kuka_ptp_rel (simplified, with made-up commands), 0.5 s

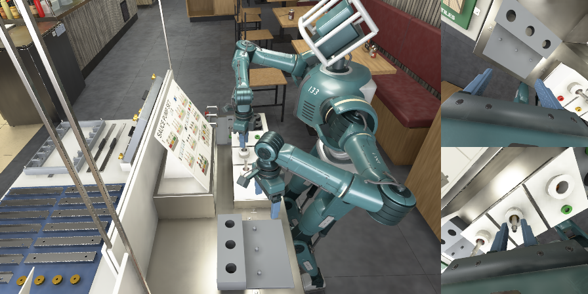R joints 107 8 -102 101 105 -78 113, 367 41 199, 0 0 -100, -39 -92 0, 27. L joints 110 91 -94 121 -82 104 -129, 323 411 250, 0 1 -100, 35 -94 -1, 90. Torso joints 425. Base. Camera 418 992 913, 4 -79 -61, -100 0 -6

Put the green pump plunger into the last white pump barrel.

R: PTP_REL {A1 3.66, A2 9.10, A3 3.09, A4 4.25, A5 3.38, A6 -4.62, A7 -5.02}
L: PTP_REL {A1 -0.01, A2 -0.09, A3 0.00, A4 0.00, A5 0.01, A6 0.00, A7 0.08}
